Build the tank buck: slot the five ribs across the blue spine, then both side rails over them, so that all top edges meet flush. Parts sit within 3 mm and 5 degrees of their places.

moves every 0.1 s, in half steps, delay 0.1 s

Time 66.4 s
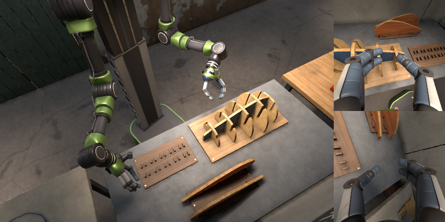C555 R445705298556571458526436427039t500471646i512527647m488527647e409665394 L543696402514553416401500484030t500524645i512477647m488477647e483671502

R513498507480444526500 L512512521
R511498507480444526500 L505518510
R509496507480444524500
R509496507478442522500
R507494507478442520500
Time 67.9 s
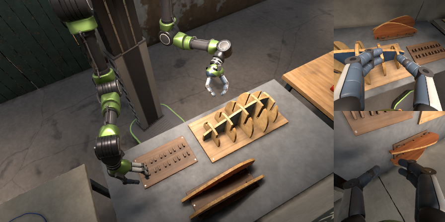C555 R450704302558580487576453545039t500471646i512527647m488527647e411667401 L545697405509550414401500489030t500524645i512477647m488477647e484671501

R502496506466446507500
R502496506467446509500
R502496506467444509500
R502496504467444509500
R502498504469444511500
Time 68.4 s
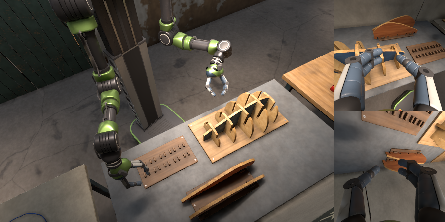C555 R451703303558581491555470578039t500471646i512527647m488527647e410668405 L545697405509550414401500489030t500524645i512477647m488477647e484671501

R502498504471446512500
R502496504473450512500
R502498504477456512500
R502498502481464512500
R502498502485472511500
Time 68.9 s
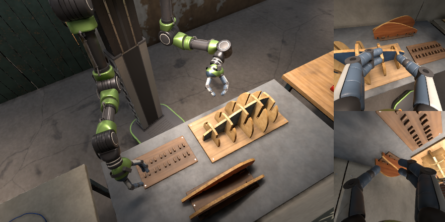C555 R451703304553585496519493598039t500471646i512527647m488527647e409669407 L545697405509550414401500489030t500524645i512477647m488477647e484671501

R500498502491482507500
hold
R498498502498498500500
hold
hold
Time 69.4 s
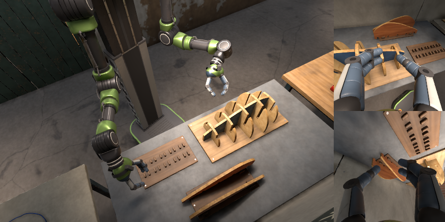C555 R452703303549587496509499600039t500471646i512527647m488527647e409669407 L545697405509550414401500489030t500524645i512477647m488477647e484671501

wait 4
R498500502
hold
hold
B501499503
B503496513
B507492528
B511489542
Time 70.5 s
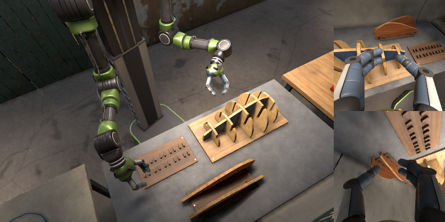C555 R455703303550587497507499600039t500471646i512527647m488527647e410669406 L546697407511550414401500487030t500524645i512477647m488477647e484671501

R500500498 B514486555
B517483565
B519481572
B520480576
B520481577
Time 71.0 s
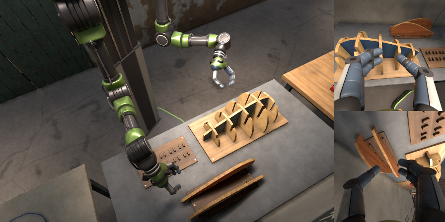C555 R497703300549587510482499598039t500471646i512527647m488527647e429669388 L560697423532550420407500463030t500524645i512477647m488477647e476671499

B519481574
B518483568
B515485560
B512488549
B509491535
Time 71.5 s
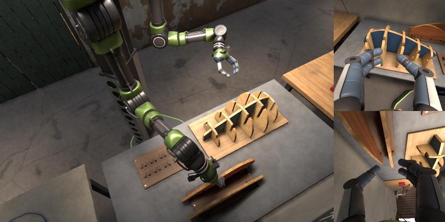C555 R536703307545587521460499592039t500471646i512527647m488527647e449669378 L569697441549550429418500443030t500524645i512477647m488477647e469671496

B505494520
hold
hold
hold
hold
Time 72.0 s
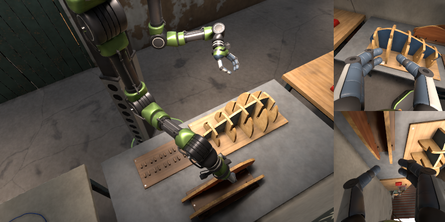C555 R541703309544587522457499590039t500471646i512527647m488527647e452669377 L570697444552550431420500440030t500524645i512477647m488477647e468671495

hold
hold
hold
hold
hold
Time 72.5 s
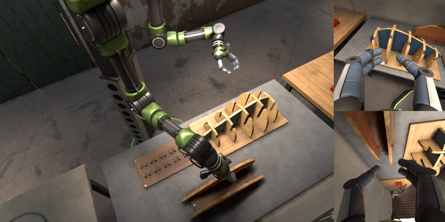C555 R542703309544587522457499590039t500471646i512527647m488527647e452669376 L570697444552550431420500440030t500524645i512477647m488477647e469671495

R498514504t500504500i500496500m500496500
R501534508t500506500i500494500m500494500
R505556510
R505568510t500506500i500494500m500494500
R507576509t500506500i500494500m500494500
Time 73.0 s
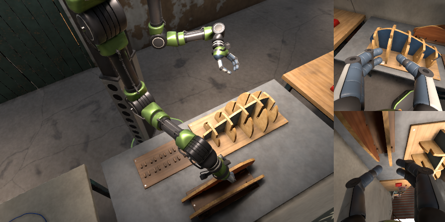C555 R542711310544587522457499590027t500477646i512522647m488522647e452669377 L570697444552550431420500440030t500524645i512477647m488477647e469671495

R505578510t500506500i500494500m500494500
R507574507t500506500i500494500m500494500
R504566506t500506500i500494500m500494500
R504552504t500506500i500494500m500494500
R502540504t500506500i500494500m500494500
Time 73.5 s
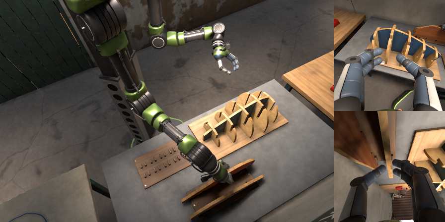C555 R544726312544587522457499590010t500486646i512513647m488513647e452669377 L570697444552550431420500440030t500524645i512477647m488477647e469671495

Rt500501500i500497500m500497500
R500510502t500509496i500493497m500493497
R498504502t500517491i500487494m500487494
Rt500524487i500482491m500482491
Rt500522488
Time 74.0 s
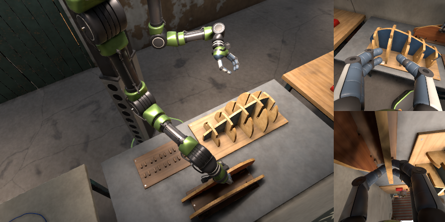C555 R544729312545587522457499590006t500488645i512511647m488512647e452669377 L570697444552550431420500440030t500524645i512477647m488477647e469671495

Rt500522488i500482491m500481491
Ri500482492
hold
R498492500
R498476500
R498452500
R500428502
R501406508
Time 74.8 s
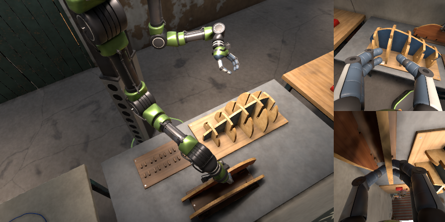C555 R544723312544587522457499590006t500488645i512511647m488511647e452669378 L570697444552550431420500440030t500524645i512477647m488477647e469671495

R503388516
R508376527
R515372541
R523378560
R528390578
